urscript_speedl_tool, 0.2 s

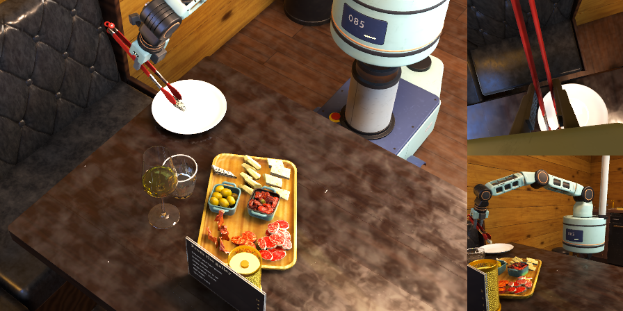R -244 1352 1448, -31 91 28, 67 0 74, 22. Camera 1475, 0 76 65, 100 0 0

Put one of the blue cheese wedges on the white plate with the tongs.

speedl(in_tool([0.004, 0.009, 0.068, 0.00, 0.02, 0.04]), a=5)
rq_move(204)
